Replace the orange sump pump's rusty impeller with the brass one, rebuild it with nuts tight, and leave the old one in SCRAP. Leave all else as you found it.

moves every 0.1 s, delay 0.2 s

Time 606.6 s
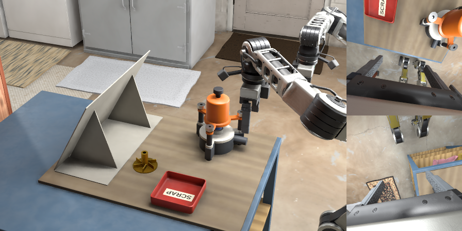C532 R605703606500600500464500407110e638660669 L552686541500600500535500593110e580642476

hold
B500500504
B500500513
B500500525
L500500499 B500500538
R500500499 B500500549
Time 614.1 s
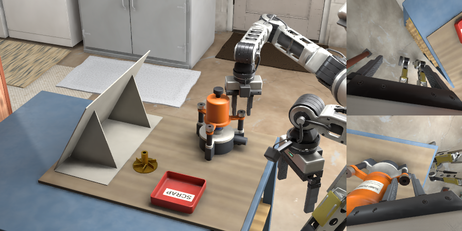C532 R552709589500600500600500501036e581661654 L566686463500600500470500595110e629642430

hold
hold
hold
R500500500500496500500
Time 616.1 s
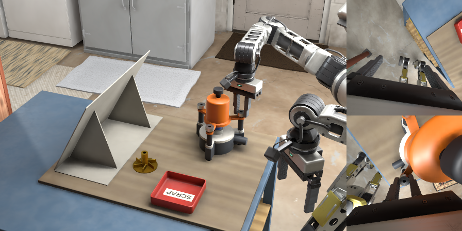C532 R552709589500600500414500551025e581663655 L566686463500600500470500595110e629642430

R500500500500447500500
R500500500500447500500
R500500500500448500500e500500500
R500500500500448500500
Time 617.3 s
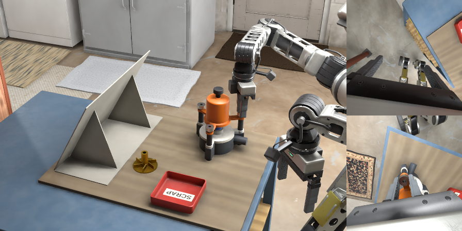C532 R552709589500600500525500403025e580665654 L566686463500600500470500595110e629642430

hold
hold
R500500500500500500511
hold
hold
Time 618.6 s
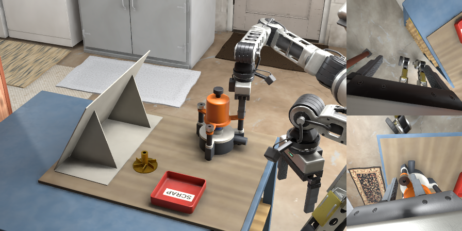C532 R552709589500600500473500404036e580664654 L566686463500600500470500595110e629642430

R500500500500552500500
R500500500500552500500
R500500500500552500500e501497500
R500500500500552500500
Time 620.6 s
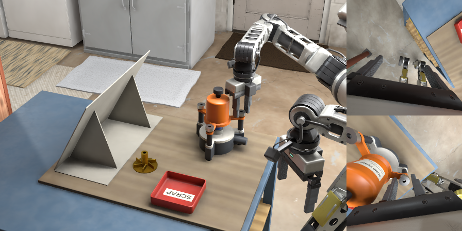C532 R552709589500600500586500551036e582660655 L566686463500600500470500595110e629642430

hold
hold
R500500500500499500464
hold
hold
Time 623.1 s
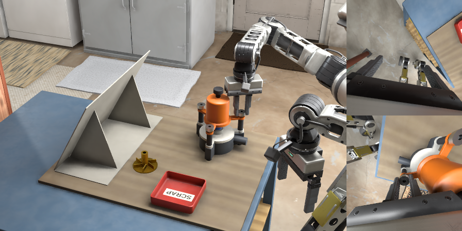C532 R552709589500600500403500474025e581663654 L566686463500600500470500595110e629642430

R500500500500448500500
R500500500500448500500
R500500500500448500500
R500500500500448500500
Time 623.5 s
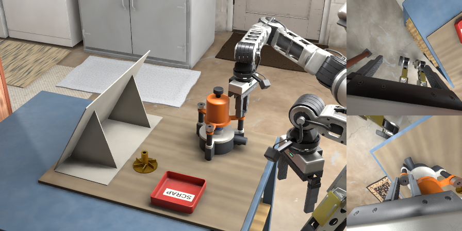C532 R552709589500600500450500413025e580663654 L566686463500600500470500595110e629642430

R500500500500448500500e501499501
R500500500500459500500
R500500500500480500500
hold
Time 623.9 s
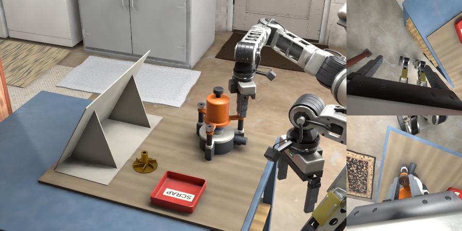C532 R552709589500600500526500403025e580664655 L566686463500600500470500595110e629642430

hold
R500500500500500500511
hold
hold
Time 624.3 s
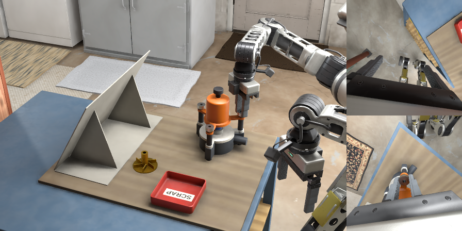C532 R552709589500600500542500409025e580664655 L566686463500600500470500595110e629642430

hold
R500500500500504500500
R500500500500522500500
R500500500500541500500
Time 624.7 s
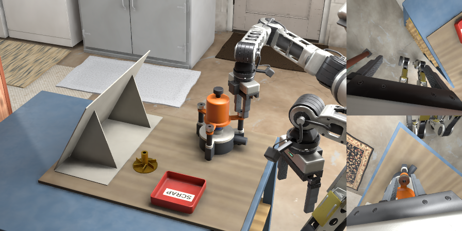C532 R552709589500600500542500409036e580664655 L566686463500600500470500595110e629642430

R500500500500550500500
R500500500500552500500e501496500
R500500500500552500500
R500500500500552500500
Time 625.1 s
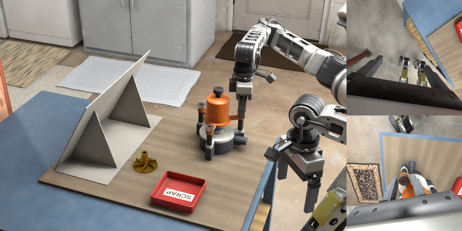C532 R552709589500600500482500402036e580664654 L566686463500600500470500595110e629642430

R500500500500552500500
R500500500500552500500
R500500500500552500500
R500500500500552500500e502496501
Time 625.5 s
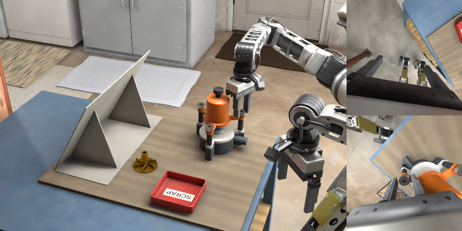C532 R552709589500600500418500443036e580663654 L566686463500600500470500595110e629642430

R500500500500552500500
R500500500500552500500
R500500500500552500500
R500500500500552501500
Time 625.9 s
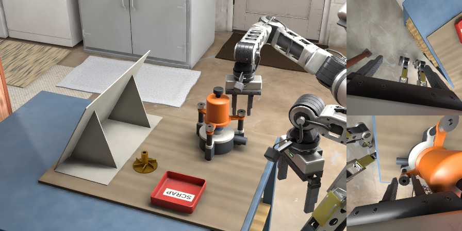C532 R552709589500600500402500518036e581662654 L566686463500600500470500595110e629642430

R500500500500552501500e501496499
R500500500500552500500
R500500500500552500500
R500500500500552500500
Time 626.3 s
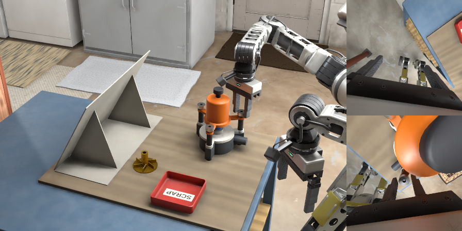C532 R552709589500600500443500582036e581662655 L566686463500600500470500595110e629642430

R500500500500552500500
R500500500500552500500e501496500
R500500500500552500500
R500500500500552500500
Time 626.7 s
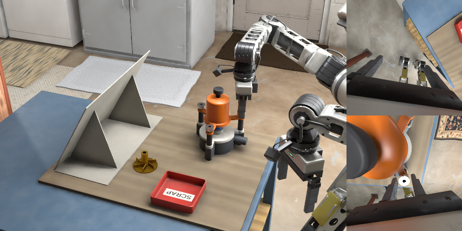C532 R552709589500600500518500598036e581662655 L566686463500600500470500595110e629642430

R500500500500552500500
R500500500500548500500
R500500500500530500500e502496501
hold
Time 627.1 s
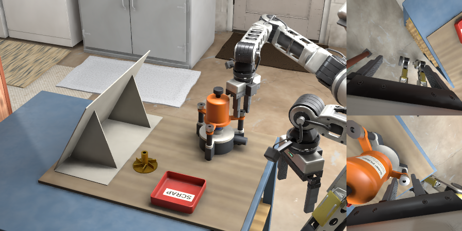C532 R552709589500600500582500557036e581661655 L566686463500600500470500595110e629642430

hold
hold
R500500500500500500464
hold
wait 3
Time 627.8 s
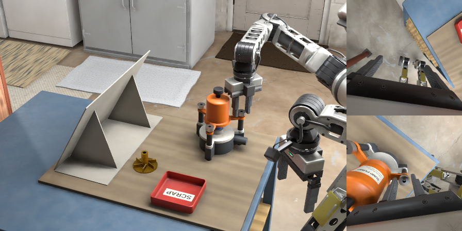C532 R552709589500600500591500542036e582660655 L566686463500600500470500595110e629642430

hold
hold
hold
R500500500500497500500
R500500500500478500500
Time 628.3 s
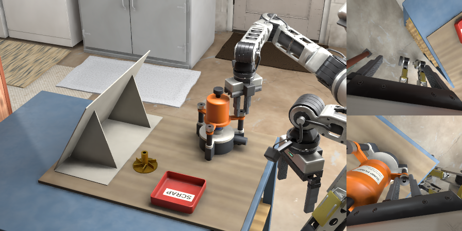C532 R552709589500600500591500542025e582660655 L566686463500600500470500595110e629642430

R500500500500458500500
R500500500500450500500
R500500500500449500500
R500500500500448500500
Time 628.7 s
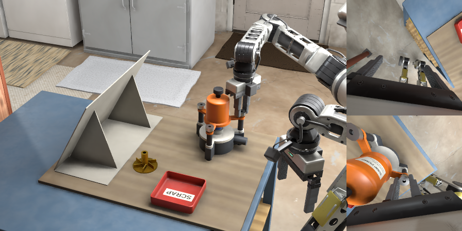C532 R552709589500600500573500569025e581661655 L566686463500600500470500595110e629642430

R500500500500448500500e500500500
R500500500500448500500
R500500500500448500500
R500500500500448500500
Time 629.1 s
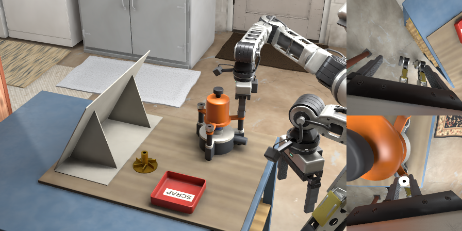C532 R552709589500600500503500600025e581662655 L566686463500600500470500595110e629642430

R500500500500448500500e500500500
R500500500500448500500
R500500500500448500500
R500500500500448500500
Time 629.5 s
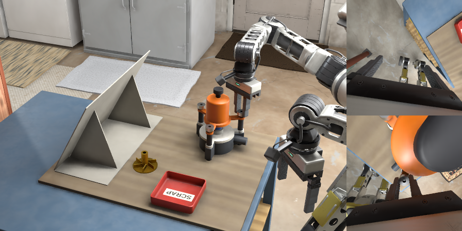C532 R552709589500600500432500573025e581662655 L566686463500600500470500595110e629642430

R500500500500448500500e500500500
R500500500500448500500
R500500500500448500500
R500500500500448500500e500500500
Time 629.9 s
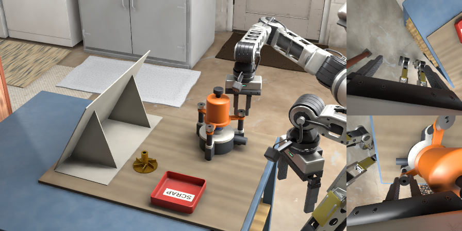C532 R552709589500600500400500504025e581663654 L566686463500600500470500595110e629642430

R500500500500448500500
R500500500500448500500
R500500500500448500500
R500500500500448500500e500500500
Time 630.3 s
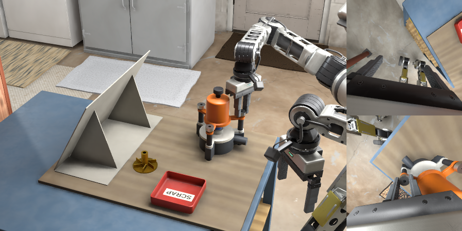C532 R552709589500600500427500432025e580663654 L566686463500600500470500595110e629642430

R500500500500448500500
R500500500500448500500
R500500500500451500500
R500500500500469500500
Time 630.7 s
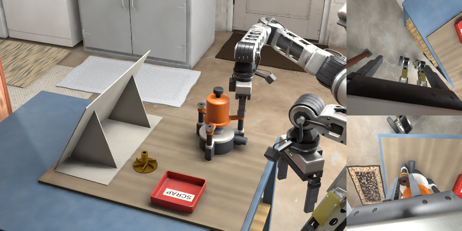C532 R552709589500600500496500400025e580664654 L566686463500600500470500595110e629642430

hold
hold
hold
R500500500500500500511
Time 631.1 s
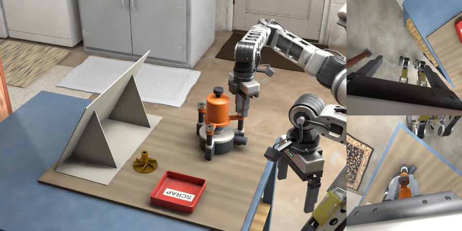C532 R552709589500600500542500409025e580665654 L566686463500600500470500595110e629642430

hold
hold
hold
R500500500500512500500
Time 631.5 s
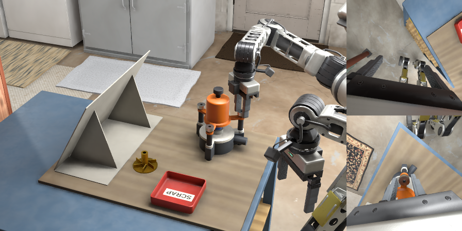C532 R552709589500600500542500409036e580665654 L566686463500600500470500595110e629642430

R500500500500533500500e501496500
R500500500500547500500
R500500500500551500500
R500500500500552500500
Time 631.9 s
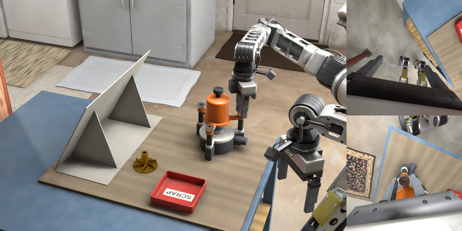C532 R552709589500600500511500401036e580664654 L566686463500600500470500595110e629642430

R499500500500552500500e501497500
R500500500500552500500
R500499500500552500500
R500500500500552500500
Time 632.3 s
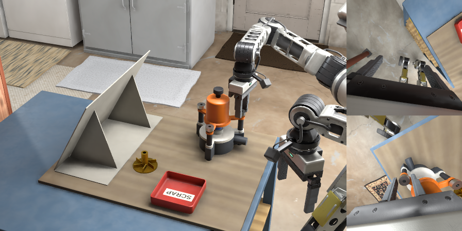C532 R552709589500600500438500422036e580663654 L566686463500600500470500595110e629642430

R500500500500552500500
R500500500500552500500e502496501
R500500500500552500500
R500500500500552500500
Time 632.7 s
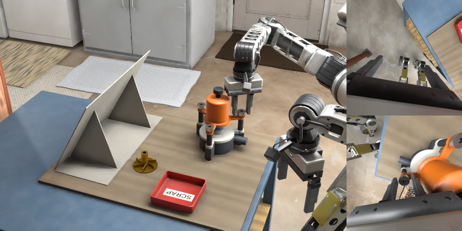C532 R552709589500600500401500489036e580663654 L566686463500600500470500595110e629642430

R500500500500551500500
R500500500500552500500
R500500500500552500500e501496500
R500500500500552500500
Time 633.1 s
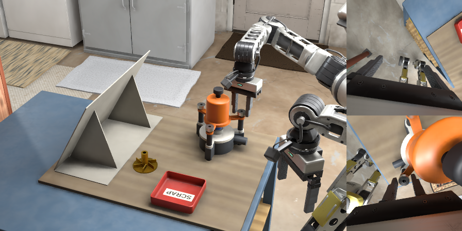C532 R552709589500600500422500562036e581663655 L566686463500600500470500595110e629642430

R500500500500552500500
R500500500501552500500
R500500500501552500500
R500500500500552500500e501496499
